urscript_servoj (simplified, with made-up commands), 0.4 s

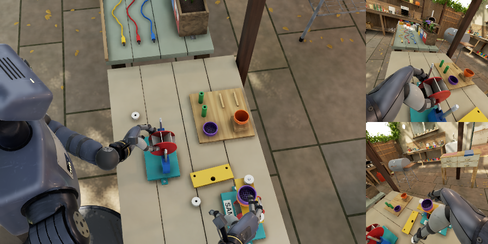R joints 17 80 -28 116 -84 26 -140, 500 -262 303, 7 76 -64, 100 -9 0, 96, tips 15 -12 123, 21 106 124, 4 106 125, -13 107 122, -28 104 102. L joints -4 15 -53 120 -52 -94 137, 411 103 135, 73 -20 -66, -26 -97 0, 43, tips 15 -18 124, 24 -76 125, 6 -76 125, -10 -43 56, -22 -42 51. Torso joints 791. Base. Camera 189 -553 1403, 23 46 -86, 91 -41 2
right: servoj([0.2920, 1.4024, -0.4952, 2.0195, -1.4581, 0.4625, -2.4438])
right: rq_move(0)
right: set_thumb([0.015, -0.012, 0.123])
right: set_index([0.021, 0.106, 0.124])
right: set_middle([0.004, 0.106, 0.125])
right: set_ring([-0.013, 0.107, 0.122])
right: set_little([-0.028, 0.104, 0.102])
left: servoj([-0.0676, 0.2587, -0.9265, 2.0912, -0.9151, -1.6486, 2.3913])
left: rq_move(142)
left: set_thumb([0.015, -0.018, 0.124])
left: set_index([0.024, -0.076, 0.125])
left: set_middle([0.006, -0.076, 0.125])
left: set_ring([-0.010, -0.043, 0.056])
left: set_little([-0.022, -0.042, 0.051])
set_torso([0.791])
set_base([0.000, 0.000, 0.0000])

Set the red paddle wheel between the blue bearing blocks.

right: servoj([0.2917, 1.4027, -0.4950, 2.0194, -1.4569, 0.4622, -2.4449])
left: servoj([-0.0643, 0.2558, -0.9240, 2.0816, -0.9113, -1.6443, 2.3935])
left: rq_move(181)
left: set_thumb([0.018, -0.039, 0.119])
left: set_index([0.023, -0.065, 0.124])
left: set_middle([0.006, -0.066, 0.122])
